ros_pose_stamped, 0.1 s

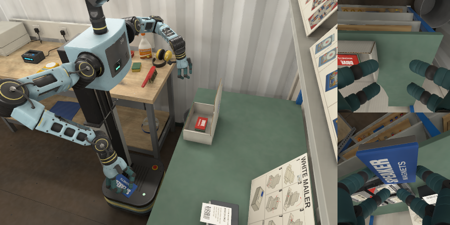R 311 -475 1029, 36 -19 -91, 48 88 0, 53, tips 18 -32 131, 19 37 131, -19 12 127, -19 -13 127. L 377 269 1061, 26 0 -97, 0 100 0, 36, tips 19 26 111, 19 -26 110, -19 -26 111, -19 26 111. Base. Camera 660 -866 1846, -26 69 -67, 95 29 -6
right_pose: {position: {x: 0.3108, y: -0.4750, z: 1.0286}, orientation: {x: 0.240, y: 0.948, z: -0.050, w: 0.203}}
right_gripper: {position: 0.0535}
right_thumb: {thumb_x: 0.0183, thumb_y: -0.0324, thumb_z: 0.1312}
right_index: {index_x: 0.0186, index_y: 0.0373, index_z: 0.1314}
right_middle: {middle_x: -0.0186, middle_y: 0.0118, middle_z: 0.1271}
right_ring: {ring_x: -0.0186, ring_y: -0.0132, ring_z: 0.1274}
left_pose: {position: {x: 0.3770, y: 0.2689, z: 1.0606}, orientation: {x: 0.001, y: 0.992, z: 0.002, w: 0.130}}
left_gripper: {position: 0.0362}
left_thumb: {thumb_x: 0.0186, thumb_y: 0.0264, thumb_z: 0.1108}
left_index: {index_x: 0.0186, index_y: -0.0260, index_z: 0.1104}
left_middle: {middle_x: -0.0186, middle_y: -0.0262, middle_z: 0.1105}
left_ring: {ring_x: -0.0186, ring_y: 0.0262, ring_z: 0.1108}
base: {forward: 0.0000, left: 0.0000, turn_left: 0.000}

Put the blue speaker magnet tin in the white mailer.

right_pose: {position: {x: 0.3413, y: -0.4124, z: 1.0263}, orientation: {x: 0.141, y: 0.968, z: -0.029, w: 0.207}}
right_gripper: {position: 0.0385}
right_thumb: {thumb_x: 0.0183, thumb_y: -0.0171, thumb_z: 0.1282}
right_index: {index_x: 0.0206, index_y: 0.0128, index_z: 0.1264}
right_middle: {middle_x: -0.0186, middle_y: 0.0132, middle_z: 0.1271}
right_ring: {ring_x: -0.0186, ring_y: -0.0131, ring_z: 0.1272}
left_pose: {position: {x: 0.3774, y: 0.2690, z: 1.0603}, orientation: {x: 0.001, y: 0.992, z: 0.002, w: 0.130}}
left_gripper: {position: 0.0365}
left_thumb: {thumb_x: 0.0186, thumb_y: 0.0273, thumb_z: 0.1103}
left_index: {index_x: 0.0186, index_y: -0.0256, index_z: 0.1099}
left_middle: {middle_x: -0.0186, middle_y: -0.0260, middle_z: 0.1101}
left_ring: {ring_x: -0.0186, ring_y: 0.0263, ring_z: 0.1103}
